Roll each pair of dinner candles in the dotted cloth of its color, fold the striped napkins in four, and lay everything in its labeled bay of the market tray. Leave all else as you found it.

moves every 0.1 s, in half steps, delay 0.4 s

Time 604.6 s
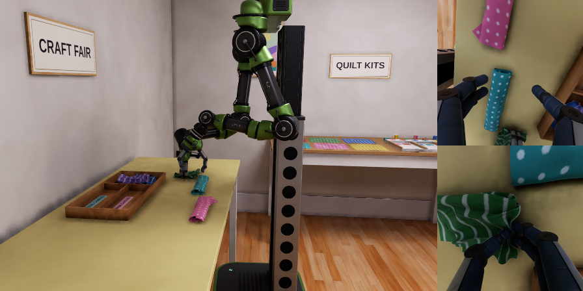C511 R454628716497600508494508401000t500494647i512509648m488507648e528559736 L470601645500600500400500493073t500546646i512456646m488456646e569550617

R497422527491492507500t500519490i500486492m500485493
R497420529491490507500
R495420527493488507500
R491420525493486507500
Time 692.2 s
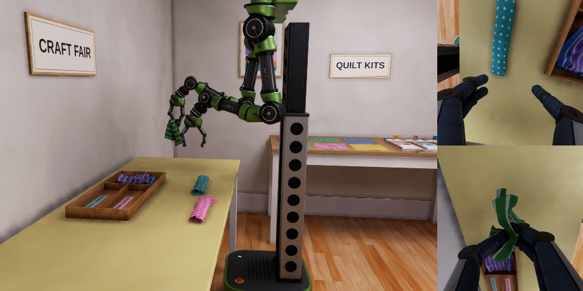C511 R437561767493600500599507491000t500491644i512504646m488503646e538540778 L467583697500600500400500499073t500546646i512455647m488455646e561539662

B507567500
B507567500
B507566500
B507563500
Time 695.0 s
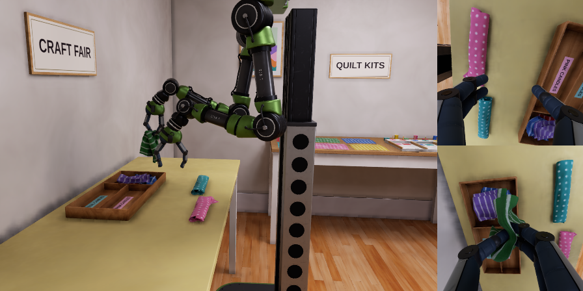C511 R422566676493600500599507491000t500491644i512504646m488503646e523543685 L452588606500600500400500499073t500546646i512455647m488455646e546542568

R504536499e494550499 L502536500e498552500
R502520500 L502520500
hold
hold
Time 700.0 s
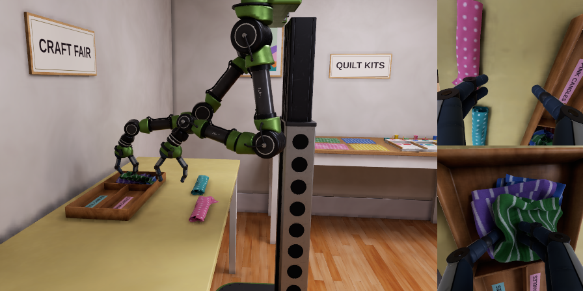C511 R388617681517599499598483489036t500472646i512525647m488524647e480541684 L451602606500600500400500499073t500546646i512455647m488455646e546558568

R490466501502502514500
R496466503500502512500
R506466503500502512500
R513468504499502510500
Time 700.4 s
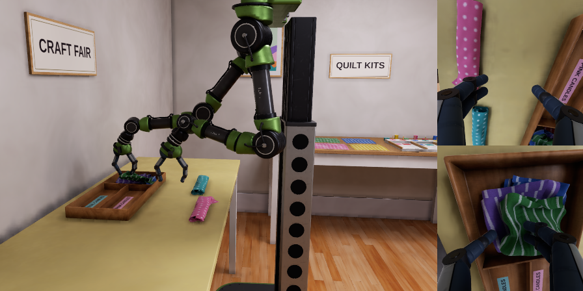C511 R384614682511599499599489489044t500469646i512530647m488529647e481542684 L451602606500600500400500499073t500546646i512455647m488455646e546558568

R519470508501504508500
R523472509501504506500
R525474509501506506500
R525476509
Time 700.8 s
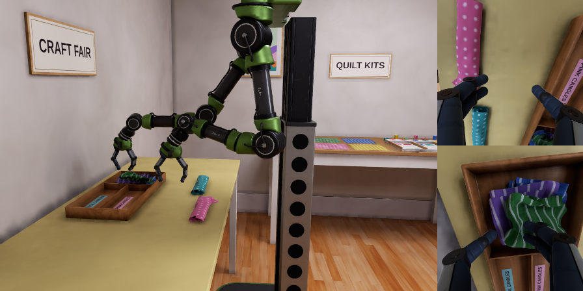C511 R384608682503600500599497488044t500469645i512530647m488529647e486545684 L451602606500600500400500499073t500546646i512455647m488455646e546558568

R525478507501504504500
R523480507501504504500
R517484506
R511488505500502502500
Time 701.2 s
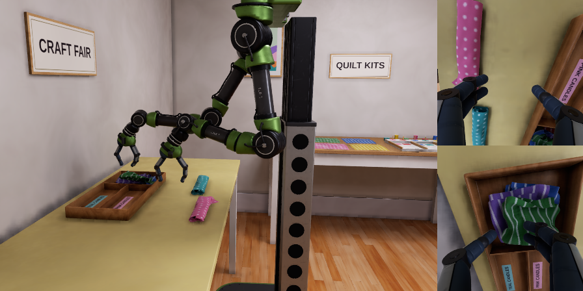C511 R387604683499600500599501485044t500469645i512530647m488529647e491548685 L451602606500600500400500499073t500546646i512455647m488455646e546558568

R506494501
hold
hold
R510490517500504502500
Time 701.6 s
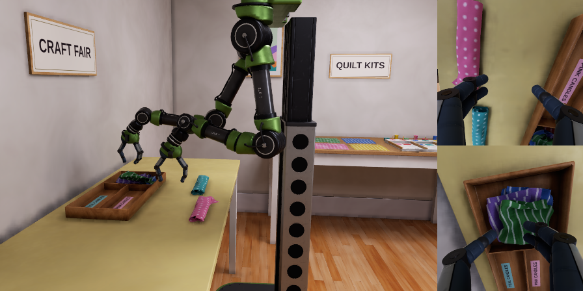C511 R390600685497600500599503483044t500469645i512530647m488529647e496551685 L452602606500600500400500499073t500546646i512455647m488455646e546558568

R519482538500508502500
R531470566500514502500
R540462585498518502500
R546458599498522502500
R548458602498524500500 L503498504
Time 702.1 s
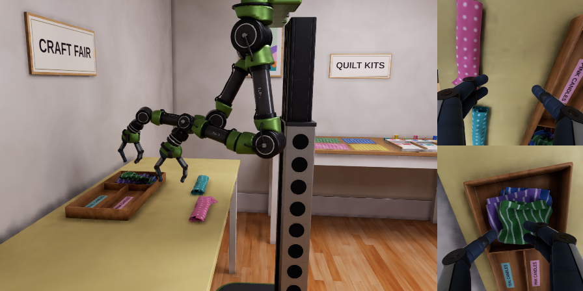C511 R391600685497600500598503483044t500469645i512530647m488529647e497551685 L451602606500600500400500499073t500546646i512455647m488455646e546558568

R548460604500524500500 L506500515
R548464604500524500500 L512502533500502500500
R549470606500526502500 L520504556
R549476608500526502500 L526506573500504500500
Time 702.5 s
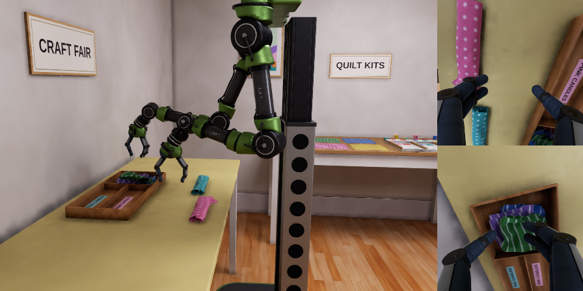C511 R397594699495600500596505473044t500469645i512530647m488529647e502553689 L452602606500600500400500499073t500546646i512455647m488455646e546558568

R549480610500528502500 L530508585
R549486610498528500500 L532508589500504500500
R549488610498530500500 L532508590500504500500
R547492609498528500500 L530508591
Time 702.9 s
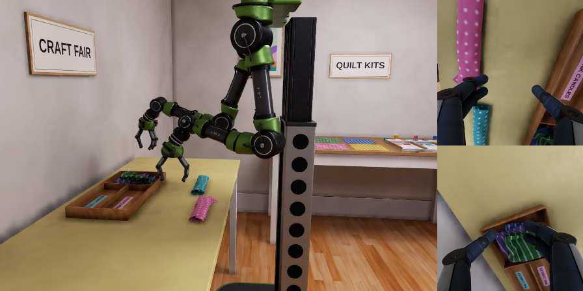C511 R405588717495600500591505459044t500469645i512530647m488529647e506554693 L453602611500600500400500500073t500546646i512455647m488455646e544558567

R547492609500528502500 L530510591502504500500
R547492609500528502500 L532510590502504500500
R549492610500530502500 L532510590502504500500
R549492610498530502500 L532510589500504500500
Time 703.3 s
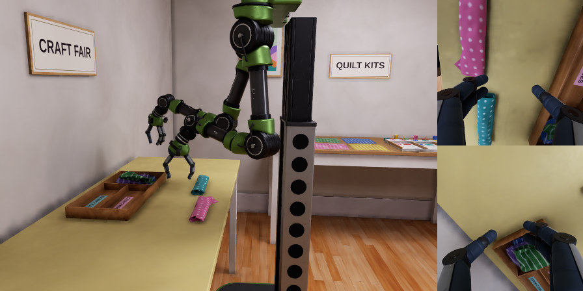C511 R413585736494600500583505444044t500469645i512530647m488529647e509555697 L458603626500600500400500502073t500546646i512455647m488455646e538559567

R549492610498528500500 L532514587500504500500
R547490609500528500500 L534516586
R544492599500526500500 L534520586
R538492586500524502500 L534522584
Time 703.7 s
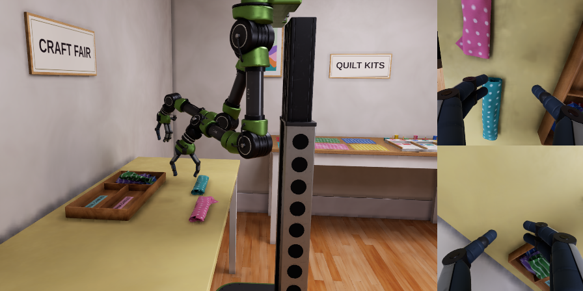C511 R421584756492600500572505431044t500469645i512530647m488529647e510554702 L463605642500600500400500504073t500546646i512455647m488455646e532559572

R531494564500518502500 L535526582
R522494541 L535526580
R513496520500506500500 L532524574
L529522567
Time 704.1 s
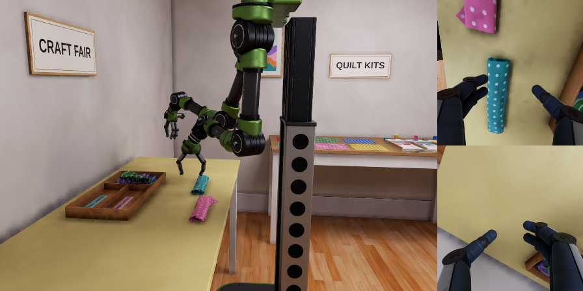C511 R430583777492600500557505418044t500469645i512530647m488529647e508552710 L469609660500600499400500506073t500546646i512455647m488455646e526559583

L523516549
R502496498 L516512532
L508506515
hold
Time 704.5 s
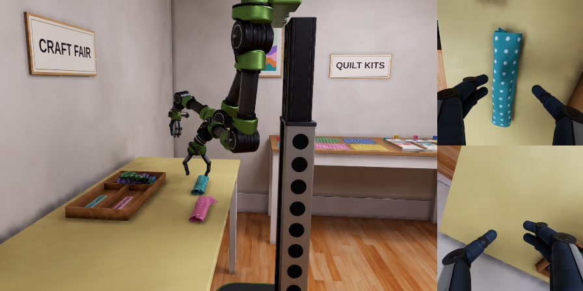C511 R433583784491600500552505415044t500469645i512530647m488529647e508552712 L474613672500600499400500506073t500546646i512455647m488455646e523558591

hold
R502498498
hold
hold
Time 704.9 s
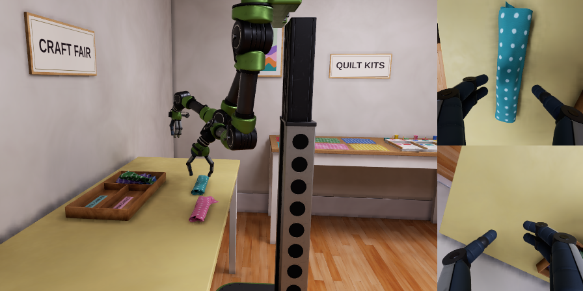C511 R433583785491600500551505414044t500469645i512530647m488529647e508551712 L477616679500600499400500506073t500546646i512455647m488455646e522557596

hold
L504498497
L503498496
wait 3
L502508498
L502520498
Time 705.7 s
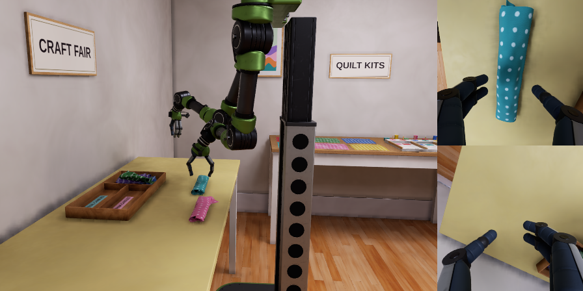C511 R433583785491600500552505414044t500469645i512530647m488529647e508551713 L477616679500600500400500506073t500546646i512455647m488455646e522557596

L504536497
L504544499
L504548497
L502544498
L502534498
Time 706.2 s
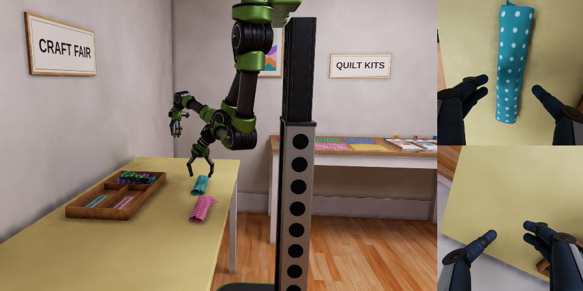C511 R433583785491600500552505414044t500469645i512530647m488529647e508551712 L477617679500600500400500506073t500546646i512455647m488455646e522557596

L502522498
hold
L502504498
hold
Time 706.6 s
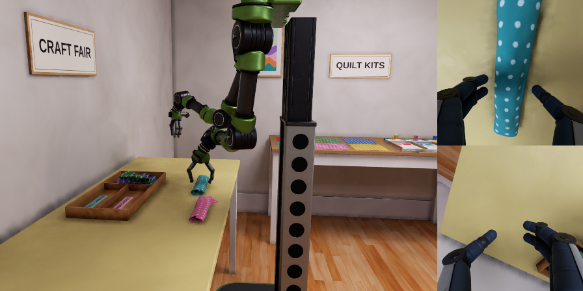C511 R433583785491600500552505414044t500469645i512530647m488529647e508551712 L478625679500600499400500506073t500546646i512455647m488455646e522557597

hold
hold
Lt500496500i500504500m500504500
Lt500488500i500512500m500512500
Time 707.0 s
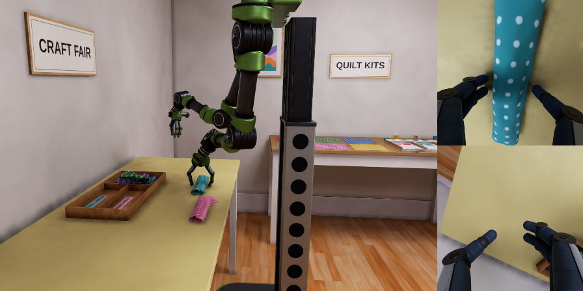C511 R433583784491600500552505414044t500469645i512530647m488529647e508551712 L478628679500600500400500506073t500546646i512455647m488455646e522557597

Lt500488500m500512500
Lt500488500i500512500m500512500
Lt500488500i500512500m500512500
Lt500497500i500503500m500502500
Lt500492498i500506499m500506499
Lt500487497i500510498m500510498
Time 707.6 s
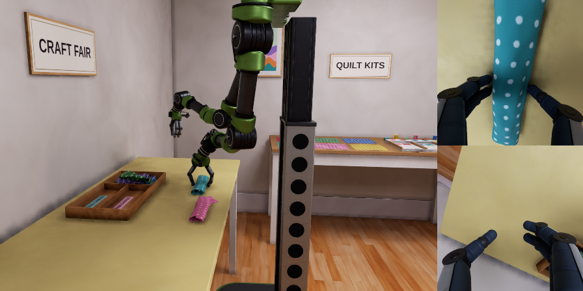C511 R433583784491600500552505414044t500469645i512530647m488529647e508551712 L478628679500600500400500506056t500537646i512464647m488464647e522557597

Lt500487497
hold
Li500510498
hold
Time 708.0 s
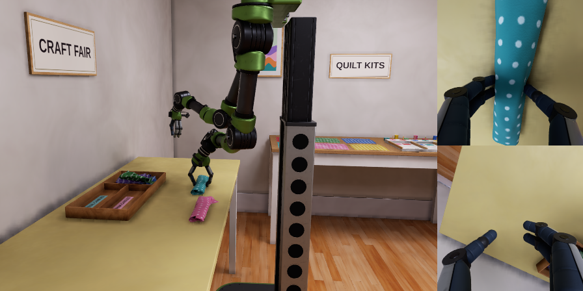C511 R433583784491600500552505414044t500469645i512530647m488529647e508551712 L478628679500600500400500506044t500531646i512470647m488470647e522557597

hold
L502494498
L502488498
L502480498
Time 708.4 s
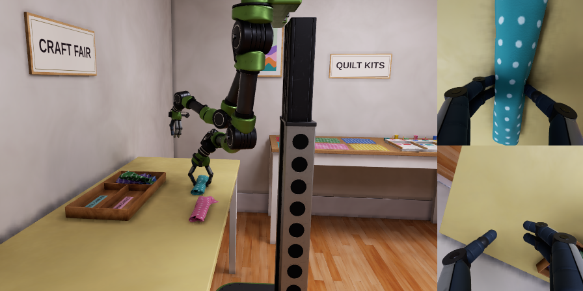C511 R433583784491600500552505414044t500469645i512530647m488529647e508551712 L478628679500600500400500506043t500530646i512470647m488470647e522557597

L502474498t500488497
L502472498t500489497i500509498m500509498
L502470498t500490497i500509498m500508498
L502470498t500494499i500507499m500507499
L502474498t500498500i500503500m500503500
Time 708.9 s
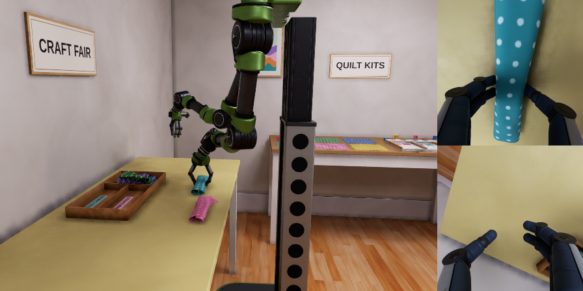C511 R433583785491600500552505414044t500469645i512530647m488529647e508551712 L478626679500600500400500506036t500527645i512473647m488473646e522557597

L502480498t500509503i500494502m500495502
L502486498
hold
hold
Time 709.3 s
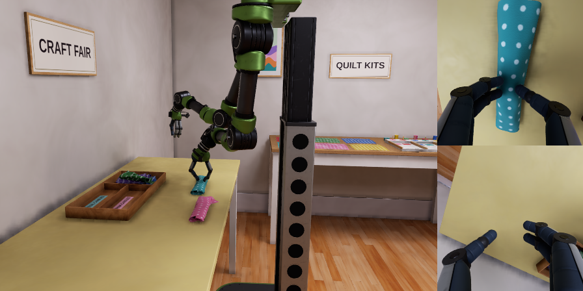C511 R433583784491600500552505414044t500469645i512530647m488529647e508551712 L478622679500600500400500506018t500516642i512482645m488481645e522557596

hold
Lt500506500i500494500m500493500
Lt500515500i500486500m500485500
Lt500522500i500478500m500478500
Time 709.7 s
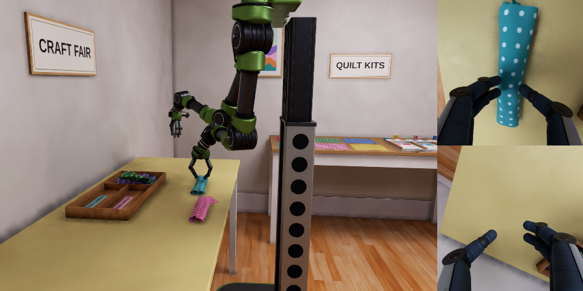C511 R433583784491600500552505414044t500469645i512530647m488529647e508551712 L478619679500600500400500506030t500524645i512477647m488477646e522557596

Lt500519500i500481500m500481500
hold
hold
hold
hold
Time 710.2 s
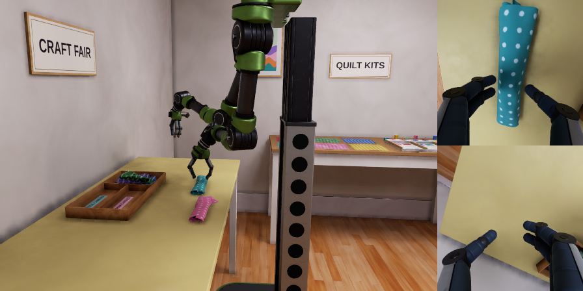C511 R433583784491600500552505414044t500469645i512530647m488529647e508551712 L478619679500600500400500506063t500541645i512461647m488461647e522557596

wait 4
L504502497
hold
L506504499
L506504499
L506504499
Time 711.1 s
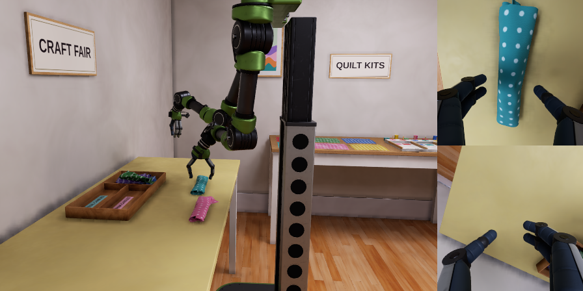C511 R433583784491600500552505414044t500469645i512530647m488529647e508551712 L478619679500600500400500506079t500549645i512453647m488452647e522557596

L506504499
L506504497
hold
L504502497
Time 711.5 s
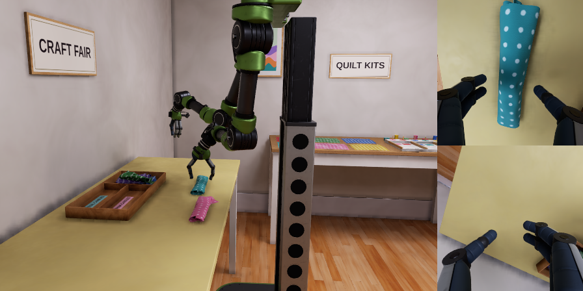C511 R433583784491600500552505414044t500469645i512530647m488529647e508551712 L478620679500600500400500506079t500549645i512453647m488452647e523557596

L502506498
L502514498
L502522498
L504528499
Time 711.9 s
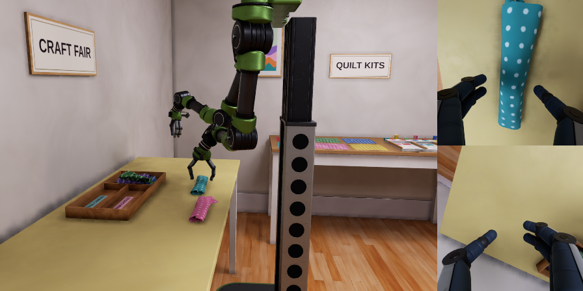C511 R433583784491600500552505414044t500469645i512530647m488529647e508551712 L479620679500600500400500506079t500549645i512453647m488452647e523557596

L504528499
L504526497
L502518498
L502512498
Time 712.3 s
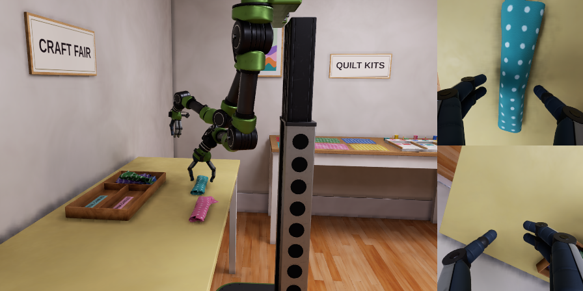C511 R433583784491600500552505414044t500469645i512530647m488529647e508551712 L479623679500600500400500506079t500549645i512453647m488452647e523557596

hold
L502502498
hold
hold
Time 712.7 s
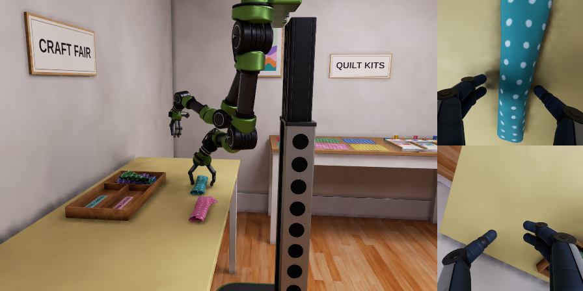C511 R433583785491600500552505414044t500469645i512530647m488529647e508551712 L479627679500600500400500506079t500549645i512453647m488452647e523557597

Lt500494500i500505500m500505500
hold
Lm500505500
Lt500495500i500505500m500505500
Lt500495500i500505500m500505500
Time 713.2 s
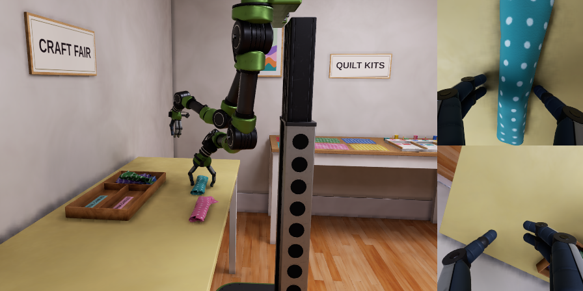C511 R433583784491600500552505414044t500469645i512530647m488529647e508551712 L479628679500600500400500506079t500549645i512453647m488453647e523557597

Lt500495500i500505500m500505500
Lt500495500i500505500m500505500
Lt500495500i500505500m500505500
Lt500495500i500505500m500505500
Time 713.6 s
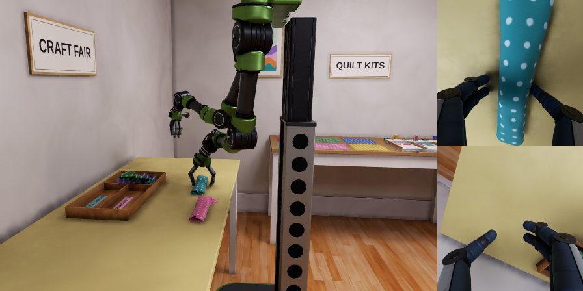C511 R433583784491600500552505414044t500469645i512530647m488529647e508551712 L479628679500600500400500506065t500541645i512459647m488459647e523557597

Lt500495500i500505500m500505500
Lt500495500i500505500m500505500
Lt500495500i500505500m500505500
Lt500495500i500505500m500505500
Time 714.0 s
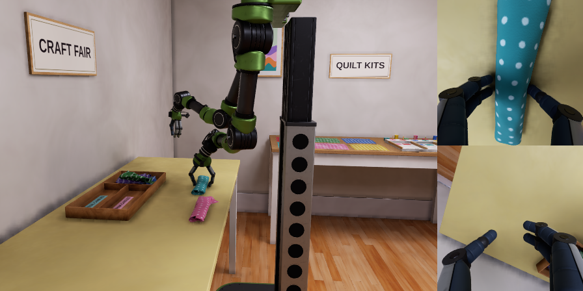C511 R433583784491600500552505414044t500469645i512530647m488529647e508551712 L479628679500600500400500506056t500537645i512464647m488464647e523557597

Lt500495500i500505500m500505500
Lt500495500i500506500m500505500
Lt500499500m500506500
Li500507499
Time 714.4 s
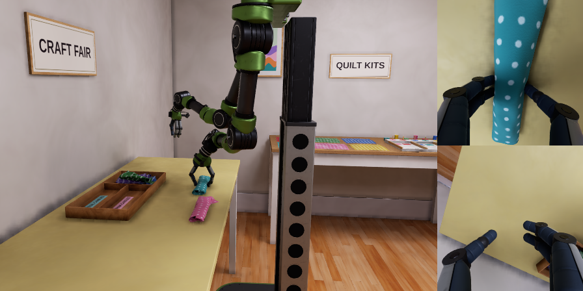C511 R433583784491600500552505414044t500469645i512530647m488529647e508551712 L479628679500600500400500506046t500532646i512470647m488469647e523557597

Li500507499m500506499
Lm500506499
Li500506500m500506500
Lt500499500i500506500m500506500
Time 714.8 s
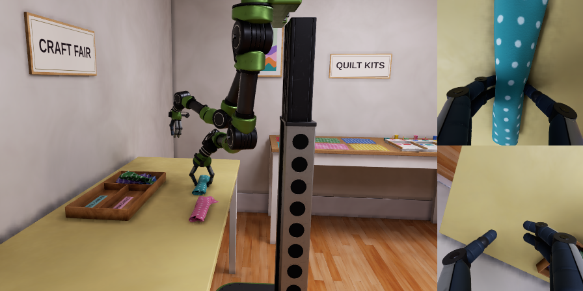C511 R433583784491600500552505414044t500469645i512530647m488529647e508551712 L479628679500600500400500506041t500532646i512474647m488473647e523557597

Li500506499
Li500507499m500507499
Lt500499499i500508499m500507499
Lm500507499
Lt500499499i500507499m500507499
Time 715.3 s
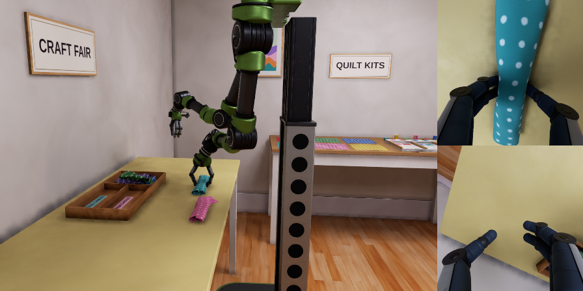C511 R433583784491600500552505414044t500469645i512530647m488529647e508551712 L479628679500600500400500506041t500534646i512477648m488476648e523557597

Lt500499499i500508499m500507499
Lt500499500m500507499
Lt500499500i500508499m500507499
Lt500499500i500508499m500507499
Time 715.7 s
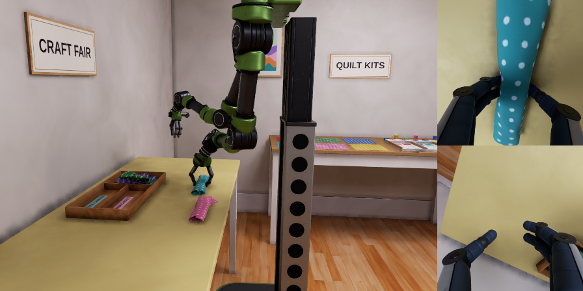C511 R433583784491600500552505414044t500469645i512530647m488529647e508551712 L479628679500600500400500506041t500537646i512480648m488479647e523557597

Lt500500499i500508499m500507499
Li500509499m500507499
Lt500500499i500509499m500507499
Lt500499500i500509498m500507499
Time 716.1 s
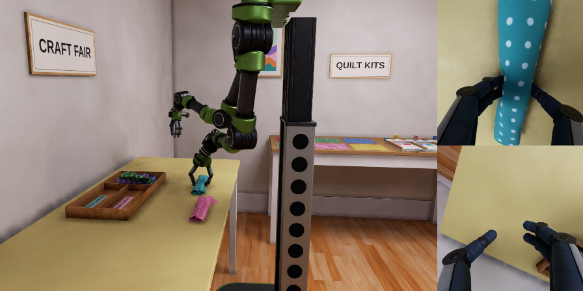C511 R433583784491600500552505414044t500469645i512530647m488529647e508551713 L479628679500600500400500506041t500541646i512484648m488483648e523557597

Lt500499500i500504498m500507499
Lt500499501m500507499
Lt500499500m500508499
Lt500499500m500508499
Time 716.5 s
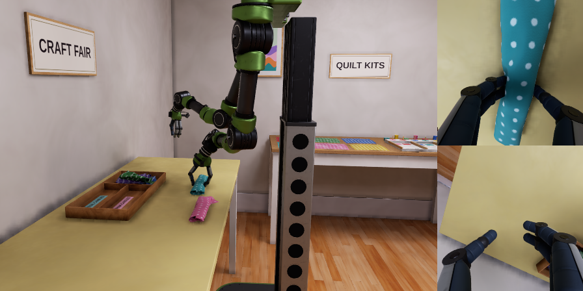C511 R433583784491600500552505414044t500469645i512530647m488529647e508551712 L479628679500600500400500506040t500545645i512488649m488487648e523557597

Lt500499500m500504498
Lt500494500i500505498m500507496
Lt500489500i500508497m500509495
Lt500486499i500509496m500511495
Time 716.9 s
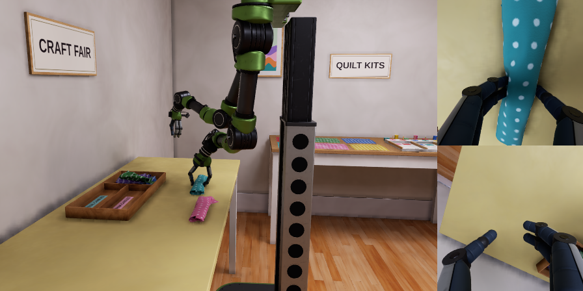C511 R433583784491600500552505414044t500469645i512530647m488529647e508551712 L479628679500600500400500506041t500548645i512491647m488490648e523557597

hold
hold
hold
hold
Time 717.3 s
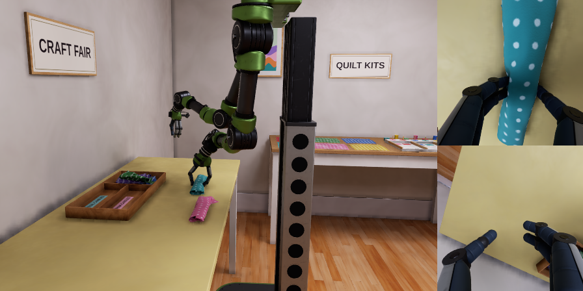C511 R433583784491600500552505414044t500469645i512530647m488529647e508551712 L479628679500600500400500506040t500549645i512492647m488492647e523557597

L502494498
L502490498
L502484498
L502478498
L500474498
L502474498
L502474498
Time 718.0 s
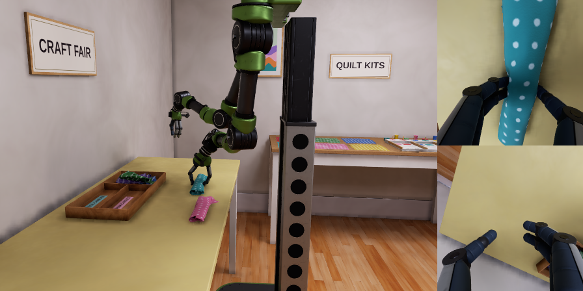C511 R433583785491600500552505414044t500469645i512530647m488529647e508551712 L479628679500600500400500506040t500549645i512492646m488492647e523557597

L502474498
L502474498
L500474500
L502476500
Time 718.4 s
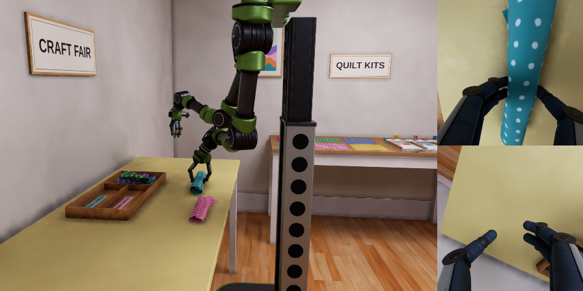C511 R433583784491600500552505414044t500469645i512530647m488529647e508551712 L479624679500600500400500506040t500549645i512492646m488492647e523557596

L502478500
L502484498
L502488498
hold
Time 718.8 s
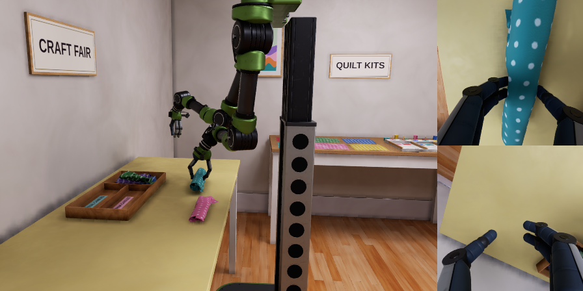C511 R433583784491600500552505414044t500469645i512530647m488529647e508551712 L479619679500600500400500506040t500549645i512492646m488492647e523557596

hold
hold
hold
L493486493
